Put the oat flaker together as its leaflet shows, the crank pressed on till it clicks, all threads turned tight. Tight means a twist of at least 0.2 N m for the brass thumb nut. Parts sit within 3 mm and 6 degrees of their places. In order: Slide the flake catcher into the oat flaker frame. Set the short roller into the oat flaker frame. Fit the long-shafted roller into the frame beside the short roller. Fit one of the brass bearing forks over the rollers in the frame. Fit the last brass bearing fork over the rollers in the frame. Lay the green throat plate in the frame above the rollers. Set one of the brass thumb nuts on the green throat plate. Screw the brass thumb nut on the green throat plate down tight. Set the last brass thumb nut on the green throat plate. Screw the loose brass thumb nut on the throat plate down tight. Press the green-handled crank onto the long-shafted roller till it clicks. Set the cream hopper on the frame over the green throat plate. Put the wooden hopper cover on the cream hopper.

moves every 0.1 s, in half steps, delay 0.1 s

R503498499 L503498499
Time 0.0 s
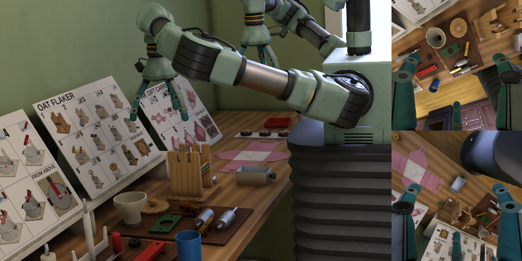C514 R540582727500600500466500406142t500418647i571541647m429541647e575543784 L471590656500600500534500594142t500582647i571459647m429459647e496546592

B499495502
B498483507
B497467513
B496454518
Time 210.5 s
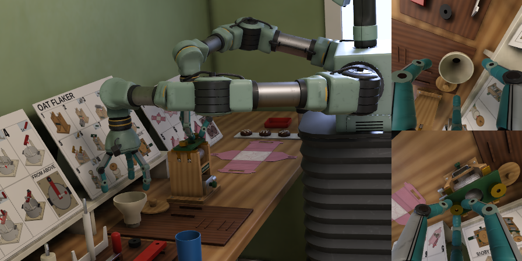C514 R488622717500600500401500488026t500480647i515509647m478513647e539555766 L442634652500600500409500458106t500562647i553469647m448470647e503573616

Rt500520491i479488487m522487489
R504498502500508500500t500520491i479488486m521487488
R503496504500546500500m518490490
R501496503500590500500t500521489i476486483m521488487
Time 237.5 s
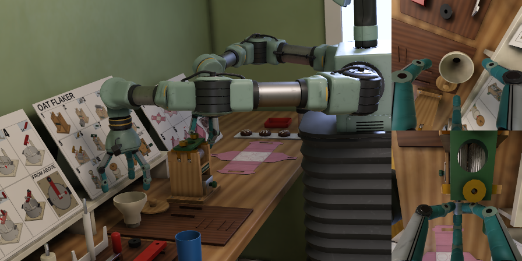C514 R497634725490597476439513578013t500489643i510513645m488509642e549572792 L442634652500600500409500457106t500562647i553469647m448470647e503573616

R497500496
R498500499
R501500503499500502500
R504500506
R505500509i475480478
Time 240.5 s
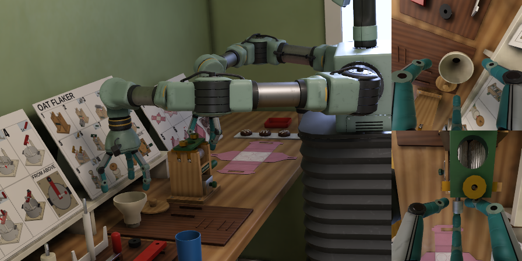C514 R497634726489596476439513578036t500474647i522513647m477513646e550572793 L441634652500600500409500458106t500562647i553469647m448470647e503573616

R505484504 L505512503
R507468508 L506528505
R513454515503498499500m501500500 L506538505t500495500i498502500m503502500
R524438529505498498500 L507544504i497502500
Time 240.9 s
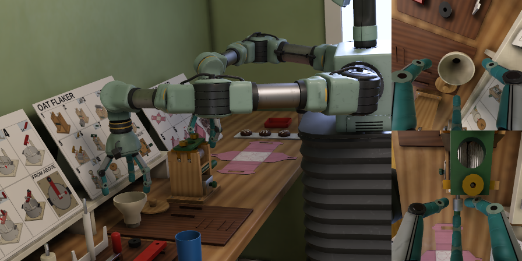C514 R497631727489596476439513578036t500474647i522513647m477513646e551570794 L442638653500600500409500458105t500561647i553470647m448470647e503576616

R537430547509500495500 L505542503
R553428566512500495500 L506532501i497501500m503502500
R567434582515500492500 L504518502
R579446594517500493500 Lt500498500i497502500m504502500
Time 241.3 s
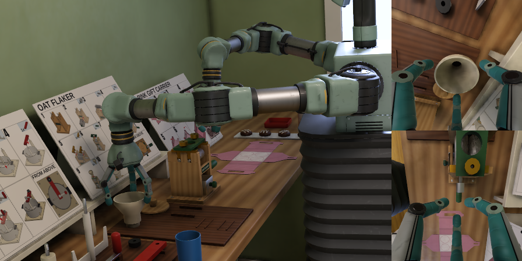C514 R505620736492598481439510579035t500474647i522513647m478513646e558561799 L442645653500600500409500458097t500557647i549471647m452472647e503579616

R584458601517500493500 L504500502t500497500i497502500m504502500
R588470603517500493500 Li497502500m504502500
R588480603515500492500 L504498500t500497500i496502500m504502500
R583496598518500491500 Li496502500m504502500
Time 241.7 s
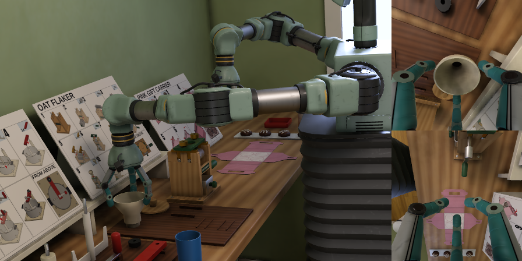C514 R518614754495599491439505579035t500474647i522513647m478513646e572555809 L442645653500600500409500458089t500554647i546473647m456475647e503580616

R574508590517500493500 Lt500497500i496502500m504502500
R558518568514500494500 Lt500497500i496502500m500500499
R542522547510500494500 Lt500499500i498501500m503502500
R524516525506500496500 Lt500495499i493504499m508505499
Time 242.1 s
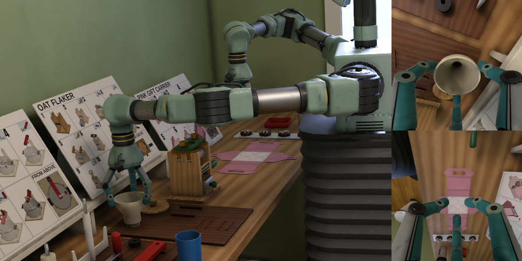C514 R529616767499600499439501580035t500474647i522513647m478513646e582555815 L442645653500600500409500458087t500553647i544474647m456475646e503580616

Lt500491499i488507498m514508498
Lt500490499i487508498m514508498
hold
hold
hold
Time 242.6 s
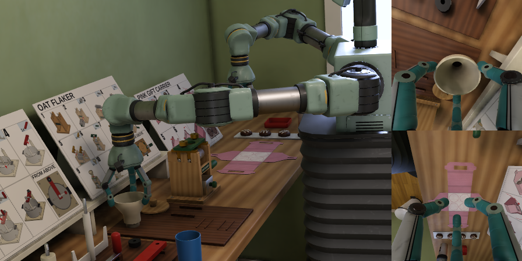C514 R530618769500600500439500580035t500474647i522513647m478513646e583555816 L442645653500600500409500458084t500552647i543475647m458476646e503580616

hold
R502498496 L504496502
hold
L505496503
L504496502
hold
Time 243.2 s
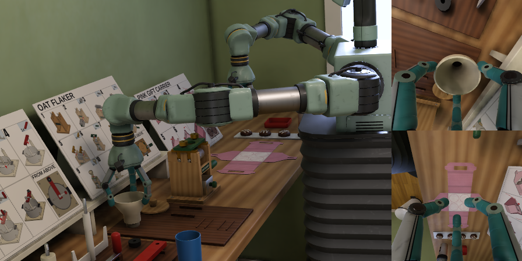C514 R530618768500600500439500580035t500474647i522513647m478513646e583555815 L442645654500600500409500458084t500552647i543475647m458476646e503580616

hold
hold
L504488500
L506478501
L511452505
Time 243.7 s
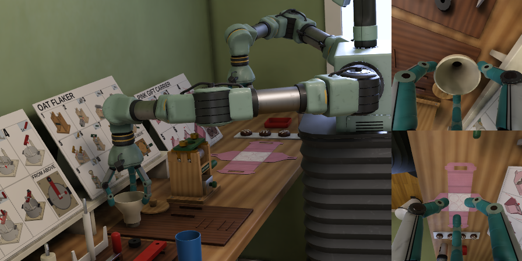C514 R530618768500600500439500580035t500474647i522513647m478513646e583555815 L442644654500600500409500458084t500552647i543475647m458476646e503579617

L516428512
L525404526501500503500
L536392540
L548388552502500505500
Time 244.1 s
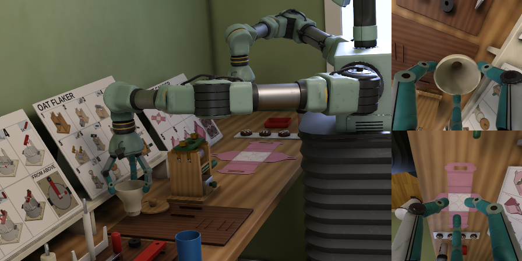C514 R530618768500600500439500580035t500474647i522513647m478513646e583555815 L444633656499600500409499458084t500552647i543475647m458476646e504571616

L558392564
L565400572503500504500
L568406575
L570414581503500504500
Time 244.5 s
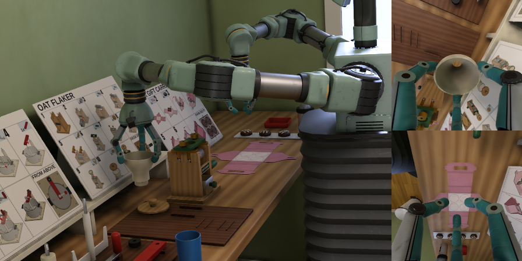C514 R530618768500600500439500580035t500474647i522513647m478513646e583555815 L452618665497600501410498457084t500552647i543476647m458476646e505563616

L573418582
L578426587501500503500
L579430590501500503500
L581438593503500504500
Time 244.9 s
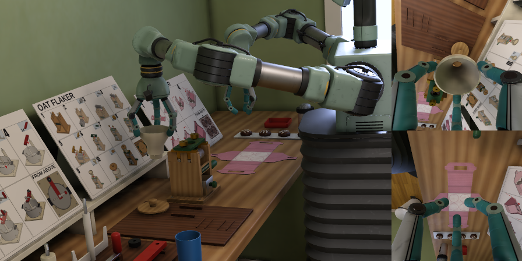C514 R530618768500600500439500580035t500474647i522513647m478513646e583555815 L463604679495600502410496457084t500552647i543476647m458476646e507555620

L581448593503500504500
L583464594503500504500
L580486592503500504500
L570512581502500505500
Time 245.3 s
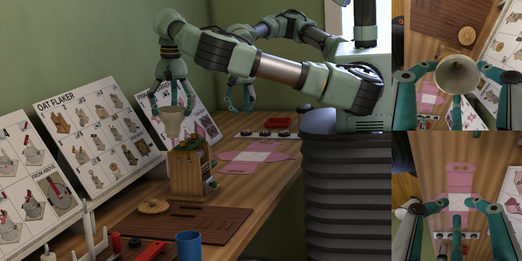C514 R530618768500600500439500580035t500474647i522513647m478513646e582555815 L478595697492600503410494457084t500552647i543476647m458476646e508548632

L556534563i487506498m512508498
L535542537
L521536517
L509520504
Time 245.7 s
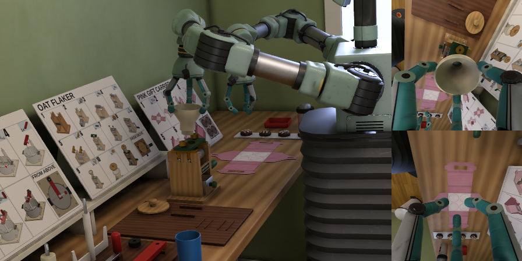C514 R530618769500600500439500580035t500474647i522513647m478513646e582555815 L486599707490599503410493457084t500552647i543475646m458476646e507551637

L505508498
hold
hold
hold
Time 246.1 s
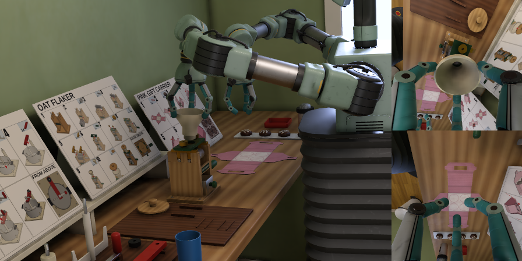C514 R530618768500600500439500580035t500474647i522513647m478513646e583555815 L487602708490599504410493457084t500552647i543475646m458477646e506553637

hold
hold
L500498496
hold
L500498496
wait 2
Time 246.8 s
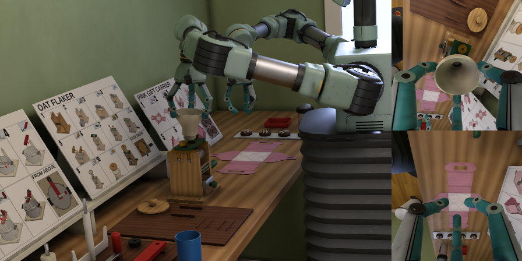C514 R530618768500600500439500580035t500474647i522513647m478513646e583555815 L486603708490599504410493457084t500552647i543475646m458477646e506553637

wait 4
Li488507499m513507498
hold
hold
L503498495502500501500
L499500493504500502500
L500504491
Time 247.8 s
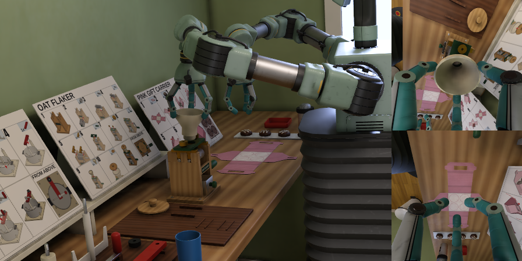C514 R530618768500600500439500580035t500474647i522513647m478513646e583555815 L486603708490599504410493457084t500552647i543475647m458476646e506553637

L499508493
L501510494
L502510496
L502508496
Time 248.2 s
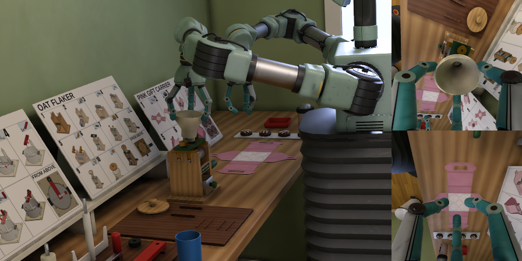C514 R530618768500600500439500580035t500474647i522513647m478513646e583555815 L486604707490599505410493457084t500552647i543475647m458476646e506555636

hold
L504502497
L504500495
L506500496
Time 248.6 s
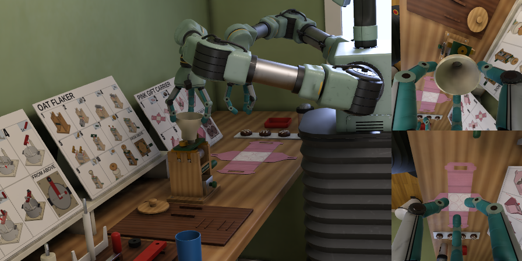C514 R530618768500600500439500580035t500474647i522513647m478513646e583555815 L486606707490599505410493457084t500552647i543475647m458476646e506555635

L504500495
L504502497
L501502498
L498504499498500495500
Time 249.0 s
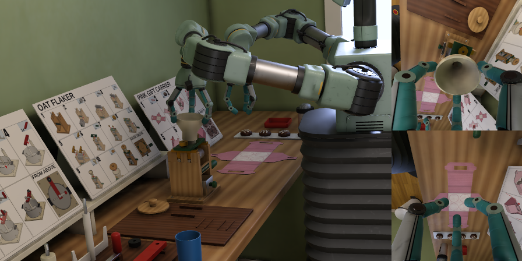C514 R530618768500600500439500580035t500474647i522513647m478513646e583555815 L486606707490599505410493457084t500552647i543475647m458476646e505556635

L493504501496500489500
L490504502494500486500
L489504504494500486500
L492506503
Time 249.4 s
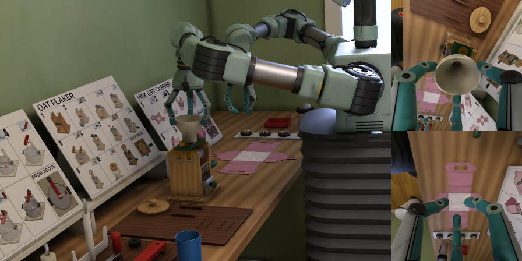C514 R530618768500600500439500580035t500474647i522513647m478513646e583555815 L485607708496600503410497457084t500552647i543475647m458476646e505556637

L497510501498500495500
L502510496
L502506496
L502502496
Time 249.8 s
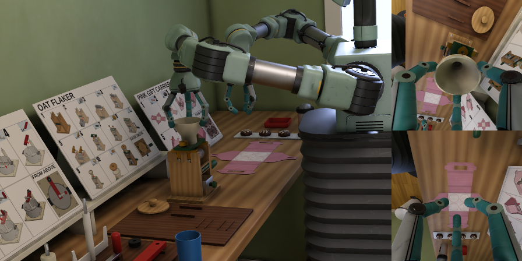C514 R530618768500600500439500580035t500474647i522513647m478513646e583555815 L484609708499600501410500457084t500552647i543475647m458476646e505557640

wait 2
Lt500494499i492505499m509505499
Lt500498500i498502500m503501500
Lt500501500i501500500m499500500
Lt500502500i502499500m498499500
Lt500503500i503498500m497498500
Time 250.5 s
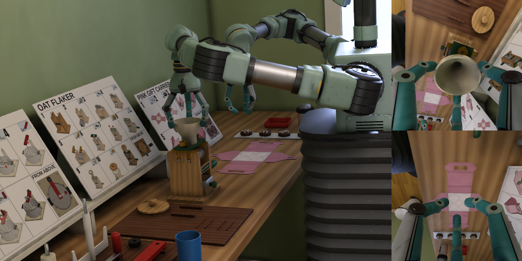C514 R530618768500600500439500580035t500474647i522513647m478513646e582555815 L484609708499600501410500457087t500554647i544475647m456475646e505557640

Lt500504500i505497500m496497500
L502498496t500505500i505497500m494496500
Lt500502500
hold
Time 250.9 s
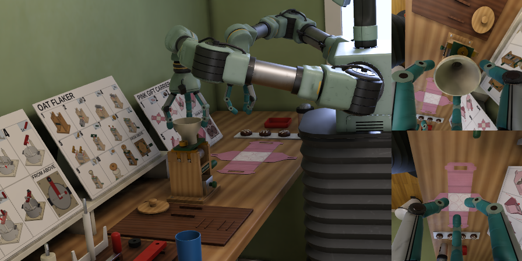C514 R530618768500600500439500580035t500474647i522513647m478513646e582555815 L484610708499600501410500457098t500558647i549472647m451472646e505557640

L502494496i501499500
L502488496
L502474496
L503458495
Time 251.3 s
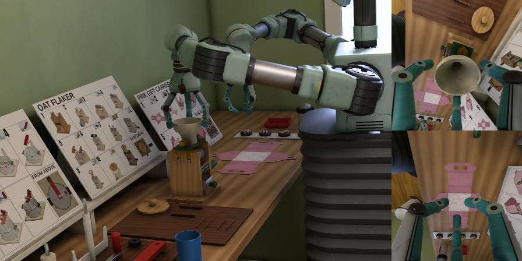C514 R530618768500600500439500580035t500474647i522513647m478513646e583555815 L484609708499600501410500457099t500558647i550471647m450471646e505557640

L498442490t500491500i493504500m508504500
L490430484t500488500i490506500m511506500
L481434475t500489500i490506500m511506500
L470448465t500494500i490506500m510506500
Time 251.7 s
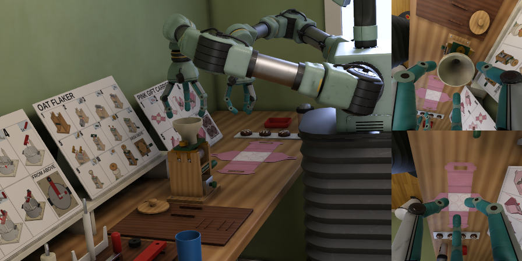C514 R530618768500600500439500580035t500474647i522513647m478513646e583555815 L483598706499600501410500457079t500547647i542476647m459476646e508550640

L458476453498500499500t500489500i490506500m510506500
L448504443t500489500i489506500m510506500
L440530435t500488500i489506500m510506500
L437554434t500498499i497501499m502502499
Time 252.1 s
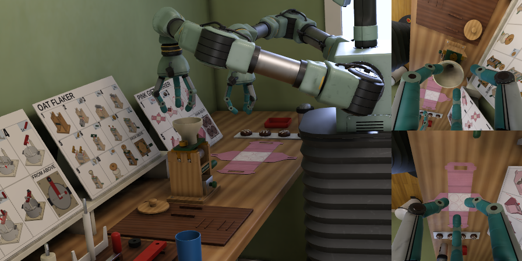C514 R530618768500600500439500580035t500474647i522513647m478513646e582555815 L475597698500600501410500457054t500535647i530483647m470483647e508549636

L437574434t500494498i493504498m507504498
L440590435t500499500i499501500m501500500
L445600440t500495499i494503499m505503499
L451608445500500500500t500493499i492505498m508504498
